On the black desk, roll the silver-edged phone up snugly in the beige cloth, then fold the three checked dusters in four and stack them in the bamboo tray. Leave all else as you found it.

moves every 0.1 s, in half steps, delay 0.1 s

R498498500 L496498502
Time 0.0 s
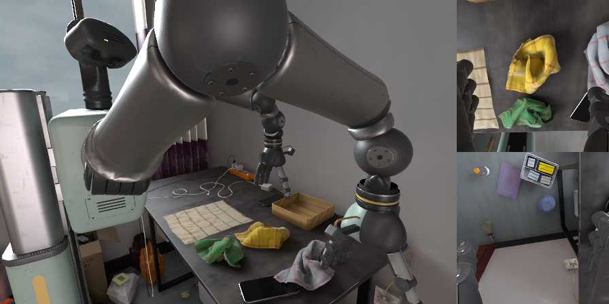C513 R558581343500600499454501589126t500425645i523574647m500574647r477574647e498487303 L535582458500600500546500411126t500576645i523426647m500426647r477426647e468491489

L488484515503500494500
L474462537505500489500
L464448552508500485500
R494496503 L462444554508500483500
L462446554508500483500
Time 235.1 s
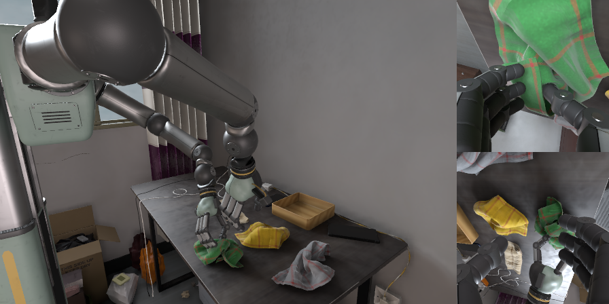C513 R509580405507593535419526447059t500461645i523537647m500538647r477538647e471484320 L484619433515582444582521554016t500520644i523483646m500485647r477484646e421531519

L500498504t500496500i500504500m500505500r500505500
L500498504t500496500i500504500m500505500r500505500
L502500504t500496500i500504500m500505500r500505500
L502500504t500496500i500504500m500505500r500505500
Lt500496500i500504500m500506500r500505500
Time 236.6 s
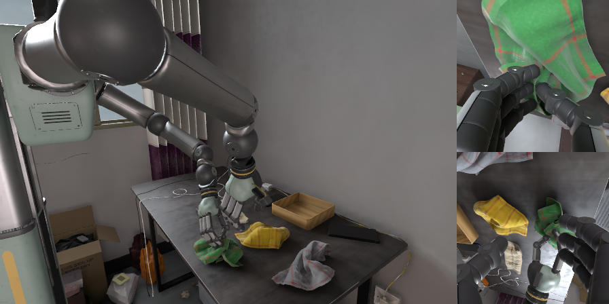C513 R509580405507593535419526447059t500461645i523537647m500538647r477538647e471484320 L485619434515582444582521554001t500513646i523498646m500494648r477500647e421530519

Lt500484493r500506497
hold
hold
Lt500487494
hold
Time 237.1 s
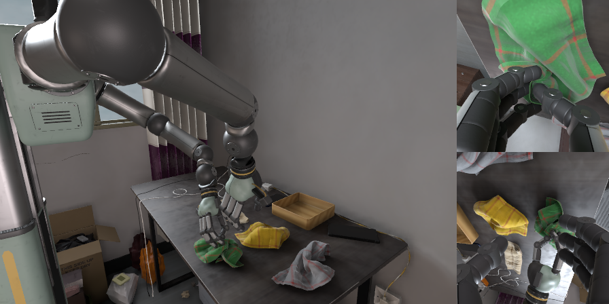C513 R509580405507593535419526447059t500461645i523537647m500538647r477538647e471484320 L485619434515582444582521554000t500509645i523500644m500491649r477506643e421530519

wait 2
R498498500502500500500 L498490502502500500500
R498498498502500502500 L496482502504500498500
R501500494504498502500 L496472504506500497500
R503500494506498505500 L495466506508502497500
R501500492506498505500 L495456509510502497500e515468512
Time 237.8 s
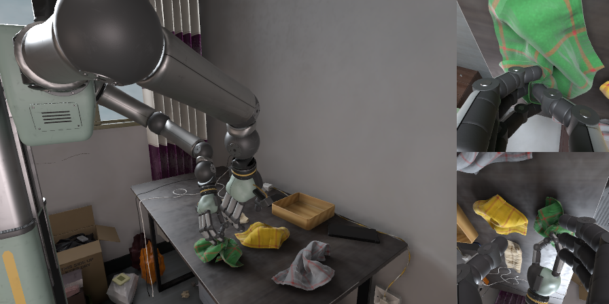C513 R510580404505593538419526447059t500461645i523537647m500538647r477538647e470484319 L485615434516583447582518554000t500508645i523501644m500491649r477506643e422528521

R501502492507498505500 L493448509513502495500
R501504494509496507500 L492440513515500494500
R498504498509496509500 L490434517517500494500
R498504502511496509500 L491430523519502496500
R498504504511498509500 L491430529518500498500
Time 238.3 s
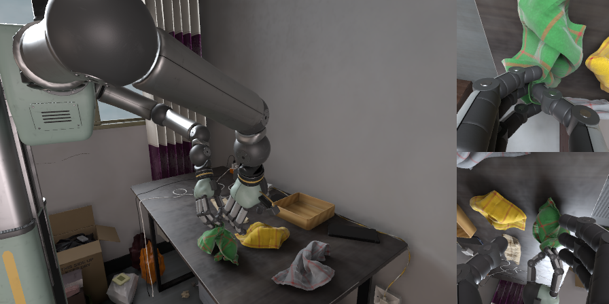C513 R510581403497589545419524446059t500461645i523537647m500538647r477538647e469484319 L483599438520589459583507555000t500508645i523501644m500491649r477507643e426517526

R495504506509498509500 L488432533518500498500
R493504507509496507500 L486432539519500496500
R493504509511496507500 L485436543519500496500
R493504511511498509500 L485438545518500498500e515440510
R492506513509498509500e515500514 L487438545518500498500e517422508
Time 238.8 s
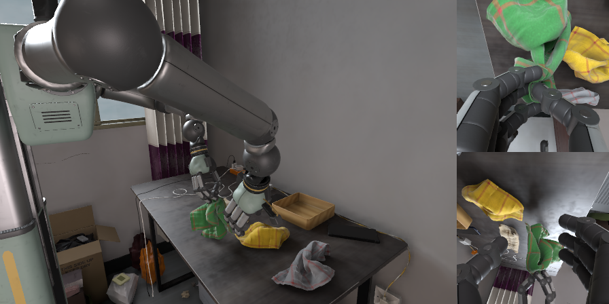C513 R510583405488584553419523446059t500461645i523537647m500538647r477538647e470485320 L481582449523594475583494556000t500508645i523501644m500491649r477507643e429503531

R490506515509496507500 L487440543518500498500e518406504
R490504515509496507500 L487440543518498498500e514400502
R488506515509498509500 L485440543518498498500
R488504519511498509500 L483438542518498498500e503388492
R487504525513498510500 L483438540520498500500e502370478
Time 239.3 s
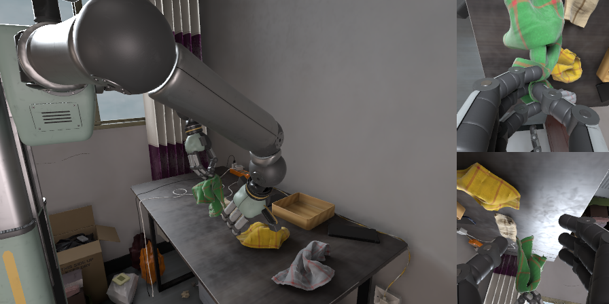C513 R507585409480577560418520446059t500461645i523537647m500538647r477538647e473487323 L477565461525596492582483555000t500508645i523501644m500491649r477507643e432476532

R482506530513496510500 L485438541520498500500e495382471
R480506532511496511500 L486442537520496500500e489396473
R482504534511498509500 L486448535518496500500e487410470
R484504532509498507500 L487454529514498500500e485426472
R483504528507498507500 L489462525512498499500e485436472
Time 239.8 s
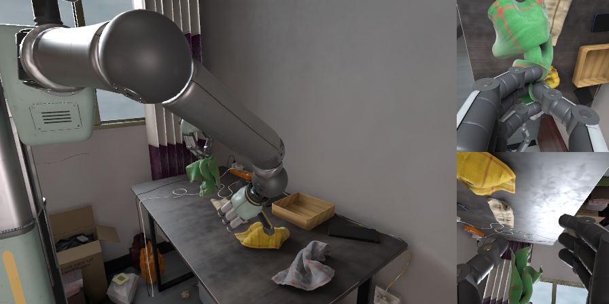C513 R503587417471568567418519446059t500461645i523537647m500538647r477538647e477490328 L474550471526596509580473553000t500508645i523501644m500491649r477507643e429448525

R483502524507498507500 L490468519510498499500e485446472
R488500517 L492476515508498501500e490466481
R491500511504500502500 L493484511506498501500
R495500507 L495492506
hold
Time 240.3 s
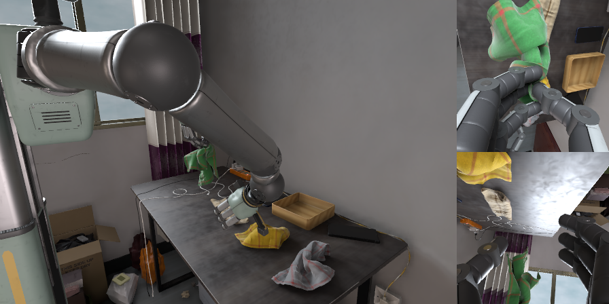C513 R500587422467563570418517446059t500461645i523537647m500538647r477538647e479492330 L473543476526595517579469553000t500508645i523501644m500491649r477507643e426440521

L498498502
hold
hold
hold
hold
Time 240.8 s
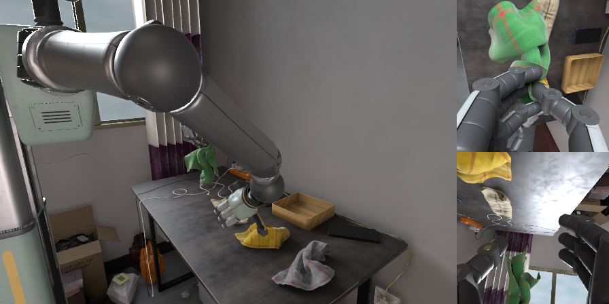C513 R500587422467563570418518446059t500461645i523537647m500538647r477538647e479492330 L473543476526595517579469553000t500508645i523501644m500491649r477507643e426440521

hold
hold
hold
hold
hold
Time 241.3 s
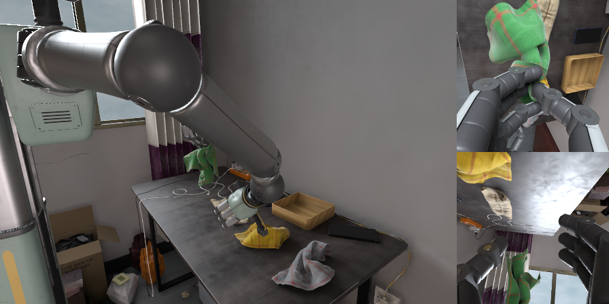C513 R500587422467563570418518446059t500461645i523537647m500538647r477538647e479492330 L473543476526595517579469553000t500508645i523501644m500491649r477507643e426440521

hold
hold
hold
hold
hold
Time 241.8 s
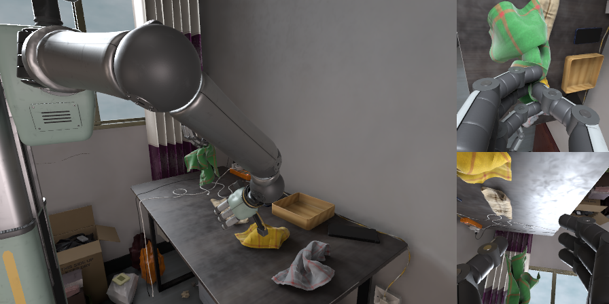C513 R500587422467563570418518446059t500461645i523537647m500538647r477538647e479492330 L473543476526595517579469553000t500508645i523501644m500491649r477507643e426440521

hold
hold
hold
R497496506502500502500t500503500i500497500m500497500r500497500
R494494513506502505500t500507500i500493500m500493500r500493500
R494494519507504507500t500510500i500490500m500490500r500490500
